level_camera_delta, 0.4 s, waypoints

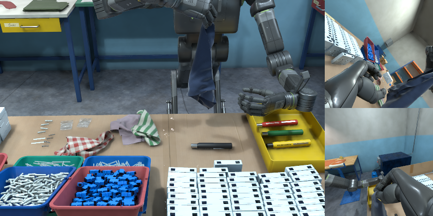R 149 346 1109, 45 69 56, 86 -17 -48, 0, tips 13 41 124, 21 48 125, 4 50 126, -13 47 121, -28 49 110. L 278 596 1036, -89 -9 45, 45 0 89, 34, tips 15 -23 124, 21 -72 125, 4 -72 125, -13 -71 122, -27 -73 109. Base. Camera 808, -1 53 85, 100 1 0

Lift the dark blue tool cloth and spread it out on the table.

R500500500t504518493i499490495m500493497r500500500l500500500 L475500514500479500494t500495500i500505500m500501500r500500500l500501500 B500500500
